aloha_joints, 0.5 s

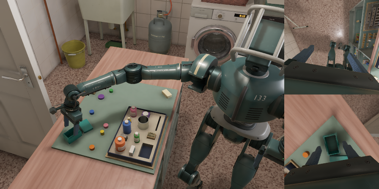R joints 81 61 -76 38 -94 77 -15, 535 -634 76, 24 -4 -97, -15 -99 0, 69. L joints 126 52 -96 115 -61 101 -116, 362 206 278, 0 0 -100, 0 -100 0, 110. Torso joints 387. Base. Camera 962 113 1024, -59 -44 -68, -59 81 -1
[2.193, 0.909, -1.678, 1.999, -1.061, 1.760, -2.023, 1.00, 1.413, 1.060, -1.330, 0.665, -1.635, 1.337, -0.266, 0.63, 0.387, 0.000, 0.000, 0.000]

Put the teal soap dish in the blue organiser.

[2.193, 0.910, -1.678, 1.999, -1.061, 1.760, -2.023, 1.00, 1.361, 1.049, -1.327, 0.650, -1.617, 1.289, -0.274, 0.63, 0.387, 0.000, 0.000, 0.000]
